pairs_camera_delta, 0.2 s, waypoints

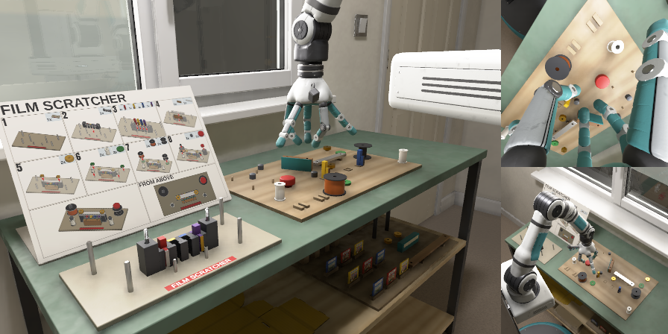R 141 -66 914, 2 96 29, -53 -24 81, 31, tips 0 -24 147, 113 -36 129, 14 19 146, -14 19 146, -112 -37 130. Base. Camera 1103, -2 -96 -29

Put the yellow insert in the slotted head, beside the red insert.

position x=+54 y=+28 z=+77 rotation rx=+0.4 ry=+0.1 rz=-0.4 grip=+1 thumb thumb_x=+0 thumb_y=+0 thumb_z=+0 index index_x=+0 index_y=+0 index_z=+0 middle middle_x=+0 middle_y=+1 middle_z=+0 ring ring_x=+0 ring_y=+0 ring_z=+1 little little_x=-1 little_y=+0 little_z=-2 | base forward=+0 left=+0 turn_left=+0.0
